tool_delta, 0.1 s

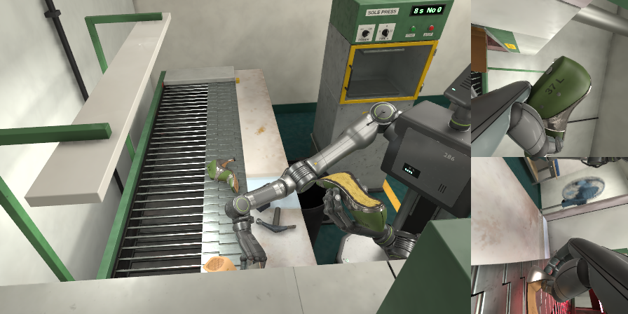R 1 1006 552, -33 75 -58, 76 -16 -63, 10, tips 19 44 148, 25 76 149, 4 68 149, -15 67 145, -33 69 130. L 276 610 586, -32 -70 63, 91 -4 42, 56, tips 18 -17 148, 25 -89 150, 5 -92 149, -15 -88 145, -33 -87 130. Camera 1061, -2 64 77, 100 4 0

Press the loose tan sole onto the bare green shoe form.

R485490450500500500490t501526489i499483494m501491496r500500500l500500500 L500500501500499500485t503465492i499521496m500512497r500502500l500500500
